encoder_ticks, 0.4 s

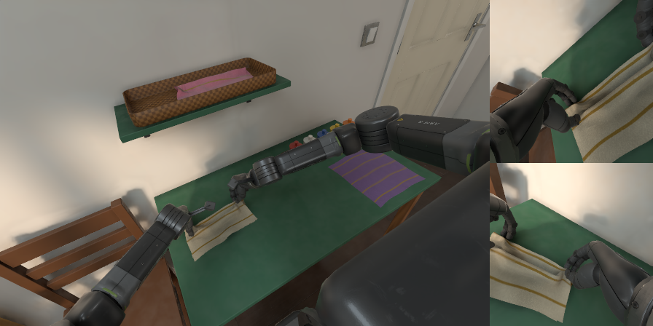R joints 69 18 -100 82 33 -49 90, 534 22 794, -1 25 -97, 100 5 0, 0, tips 18 44 122, 24 56 125, 6 53 123, -10 43 56, -22 42 51. L joints 50 42 -74 88 31 -51 56, 535 212 765, -1 -2 -100, -100 6 1, 26, tips 15 -27 124, 24 -68 125, 6 -67 125, -10 -40 66, -22 -39 59. Torso joints 323. Base. Camera 46 190 1416, 69 -30 -66, -48 -87 -10
2837,2254,915,2979,2420,1489,3075,0,18,44,122,24,56,125,6,53,123,-10,43,56,-22,42,51,2620,2531,1209,3050,2401,1467,2681,26,15,-27,124,24,-68,125,6,-67,125,-10,-40,66,-22,-39,59,323,0,0,2048

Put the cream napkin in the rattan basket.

2837,2253,915,2976,2422,1491,3074,0,18,67,110,21,43,119,5,44,118,-10,43,56,-21,42,51,2615,2527,1209,3040,2398,1475,2679,24,15,-28,124,24,-67,125,6,-66,125,-10,-40,65,-21,-39,60,323,0,0,2048
